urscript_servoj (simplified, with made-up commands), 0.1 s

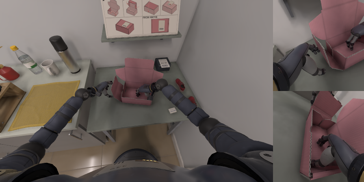R joints 30 23 -42 84 51 -59 -25, 538 -73 16, -1 1 -100, 56 83 1, 64, tips 15 5 124, 24 85 125, 6 82 124, -10 40 60, -21 40 54. L joints 18 35 -31 90 60 -34 3, 572 151 62, 12 -48 -87, -93 26 -28, 68, tips 15 -5 124, 23 -89 125, 6 -88 125, -10 -40 66, -21 -39 59. Torso joints 770. Base. Head -3 54. Camera 118 -3 672, 59 -3 -81, -5 -100 0
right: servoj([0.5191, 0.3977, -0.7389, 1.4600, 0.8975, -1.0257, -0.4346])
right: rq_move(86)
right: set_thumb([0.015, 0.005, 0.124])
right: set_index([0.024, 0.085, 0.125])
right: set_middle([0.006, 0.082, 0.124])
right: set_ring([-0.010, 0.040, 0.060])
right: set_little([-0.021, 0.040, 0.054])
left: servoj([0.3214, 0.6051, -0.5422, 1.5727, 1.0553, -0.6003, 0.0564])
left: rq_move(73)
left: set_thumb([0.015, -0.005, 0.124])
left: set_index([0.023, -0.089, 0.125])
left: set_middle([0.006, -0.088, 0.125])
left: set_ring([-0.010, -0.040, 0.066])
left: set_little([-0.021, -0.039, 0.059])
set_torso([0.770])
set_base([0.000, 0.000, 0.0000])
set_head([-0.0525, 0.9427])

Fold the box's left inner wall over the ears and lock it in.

right: servoj([0.5036, 0.3929, -0.7445, 1.4149, 0.9104, -0.9949, -0.4740])
right: rq_move(127)
right: set_thumb([0.015, 0.010, 0.125])
right: set_index([0.024, 0.084, 0.125])
right: set_middle([0.006, 0.085, 0.125])
right: set_ring([-0.010, 0.041, 0.062])
right: set_little([-0.021, 0.040, 0.055])
left: servoj([0.3680, 0.6245, -0.6015, 1.5577, 1.1834, -0.5693, -0.1528])
left: rq_move(75)
left: set_index([0.025, -0.088, 0.125])
left: set_middle([0.006, -0.089, 0.125])
set_torso([0.769])
set_base([0.000, 0.000, -0.0005])
set_head([-0.0544, 0.9434])
